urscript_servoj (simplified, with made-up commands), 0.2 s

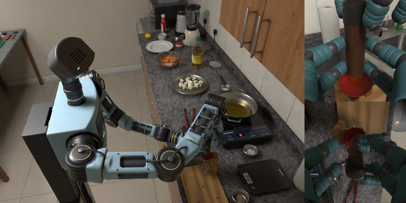R joints 82 15 -71 65 76 -102 -130, 567 -80 274, 0 1 -100, -100 5 0, 38, tips 19 -27 131, 19 27 131, -19 27 131, -19 -27 131. L joints 12 9 -41 95 -26 -10 130, 564 -60 217, 82 -57 0, -57 -82 0, 16, tips 19 16 130, 19 -16 130, -19 -16 130, -19 17 130. Torso joints 859. Base. Camera 250 -749 1082, 9 78 -62, 99 -16 -6
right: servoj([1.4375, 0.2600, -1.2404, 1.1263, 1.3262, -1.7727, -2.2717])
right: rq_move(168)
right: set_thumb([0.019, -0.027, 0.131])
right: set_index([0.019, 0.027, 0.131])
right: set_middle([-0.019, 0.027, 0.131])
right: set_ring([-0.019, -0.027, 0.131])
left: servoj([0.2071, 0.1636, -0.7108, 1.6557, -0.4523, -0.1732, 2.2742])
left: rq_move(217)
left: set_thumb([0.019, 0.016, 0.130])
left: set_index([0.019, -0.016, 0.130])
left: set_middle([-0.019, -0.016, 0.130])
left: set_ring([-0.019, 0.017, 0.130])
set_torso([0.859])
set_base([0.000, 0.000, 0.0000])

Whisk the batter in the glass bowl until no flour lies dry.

right: servoj([1.4563, 0.2359, -1.2579, 1.0683, 1.3338, -1.7599, -2.7186])
right: rq_move(188)
right: set_thumb([0.019, -0.023, 0.130])
right: set_index([0.019, 0.022, 0.131])
right: set_middle([-0.019, 0.022, 0.131])
right: set_ring([-0.019, -0.021, 0.131])
left: servoj([0.2072, 0.1633, -0.7101, 1.6540, -0.4521, -0.1730, 2.2745])
left: rq_move(252)
left: set_thumb([0.019, -0.004, 0.121])
left: set_index([0.019, 0.016, 0.110])
left: set_middle([-0.019, 0.018, 0.109])
left: set_ring([-0.019, -0.018, 0.108])
set_base([0.000, 0.000, 0.0002])
